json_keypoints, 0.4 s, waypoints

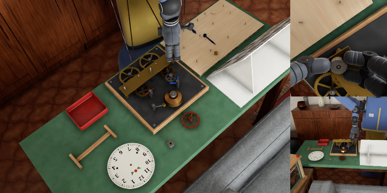R 622 -144 911, -1 0 -100, 94 -35 -1, 19, tips 0 -24 159, 15 17 160, -15 17 160. Camera 1396 -490 1929, -52 13 -84, 39 91 -10
{"arm": {"points": [623.1, -144.8, 1031.2, 604.3, -137.6, 911.3, 640.5, -151.1, 911.0], "thumb": [0.0, -24.0, 158.7], "index": [15.2, 17.0, 160.2], "middle": [-15.2, 17.1, 159.9]}}

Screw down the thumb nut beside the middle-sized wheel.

{"arm": {"points": [622.3, -144.6, 1030.7, 608.7, -135.4, 910.7, 636.3, -153.2, 910.8], "thumb": [0.0, -19.8, 157.6], "index": [15.2, 13.5, 159.3], "middle": [-15.2, 14.6, 159.1]}}
